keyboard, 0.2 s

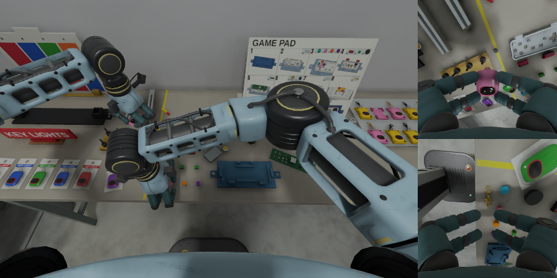R -113 507 168, 18 98 1, -9 0 100, 17, tips 18 -17 109, 19 17 109, -19 16 109, -19 -16 109. L -225 442 358, 0 100 0, 90 0 -43, 22, tips 18 19 107, 19 -19 107, -19 -18 106, -19 19 107. Base. Head 0 56. Camera 1323, 0 83 56, 100 0 0

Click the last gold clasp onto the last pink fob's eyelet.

R> f1 x1 L> x15
